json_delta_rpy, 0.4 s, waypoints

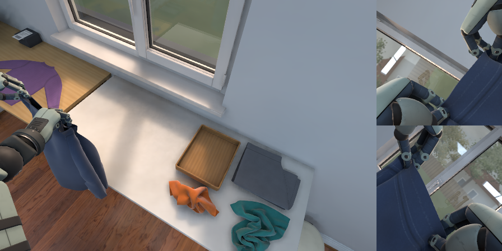R 573 -66 533, 47 20 -86, 80 31 51, 0, tips 15 43 100, 19 49 106, 7 47 105, -11 42 102. L 573 59 567, 48 -12 -87, -77 41 -48, 0, tips 16 -45 100, 19 -50 107, 3 -39 102, -11 -39 102. Base. Camera 424 -522 1028, 54 25 -80, 50 -86 7

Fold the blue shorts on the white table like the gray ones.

{"right": {"position": {"x": 1.2, "y": 0.1, "z": -0.6}, "rotation": {"roll": 0.1, "pitch": 0.1, "yaw": 0.0}, "thumb": {"thumb_x": 3.7, "thumb_y": 27.1, "thumb_z": -20.9}, "index": {"index_x": -3.4, "index_y": -26.8, "index_z": -14.5}, "middle": {"middle_x": -2.7, "middle_y": -11.8, "middle_z": -6.7}, "ring": {"ring_x": 0.0, "ring_y": -0.1, "ring_z": 0.0}}, "left": {"position": {"x": 1.4, "y": 0.1, "z": -0.2}, "rotation": {"roll": 0.0, "pitch": 0.1, "yaw": 0.0}, "thumb": {"thumb_x": 3.2, "thumb_y": -28.0, "thumb_z": -22.1}, "index": {"index_x": -3.1, "index_y": 30.9, "index_z": -16.1}, "middle": {"middle_x": 0.7, "middle_y": 5.6, "middle_z": -3.9}, "ring": {"ring_x": 0.0, "ring_y": -0.5, "ring_z": 0.0}}, "base": {"forward": -33.2, "left": 0.0, "turn_left": -0.1}}
